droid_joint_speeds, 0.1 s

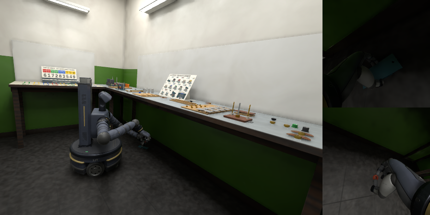R joints 105 90 -91 125 72 -74 45, 452 -393 414, 0 0 -100, 99 -14 0, 5, tips 18 31 106, 18 59 108, 6 44 68, -10 41 61, -22 40 55. L joints 38 31 -61 68 11 -69 93, 598 304 16, 1 1 -100, -68 -73 -1, 52, tips 15 -13 124, 24 -80 126, 6 -80 125, -10 -40 60, -21 -40 54. Torso joints 41. Base. Camera 134 -1676 1025, 32 93 -19, 95 -31 8

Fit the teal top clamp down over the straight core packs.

[0.00, 0.00, 0.00, 0.00, 0.00, 0.00, 0.00, 0.98, 0.000, 0.000, 0.000, 0.000, 0.000, 0.000, 0.000, 0.000, 0.000, 0.000, 0.000, 0.000, 0.000, 0.000, 0.000, 0.01, 0.03, 0.01, 0.07, 0.02, -0.05, -0.02, 0.61, 0.000, 0.000, 0.000, 0.000, 0.000, 0.000, 0.000, 0.000, 0.000, 0.001, -0.009, -0.017, -0.004, -0.011, -0.012, 0.000, 0.000, 0.000, 0.00]
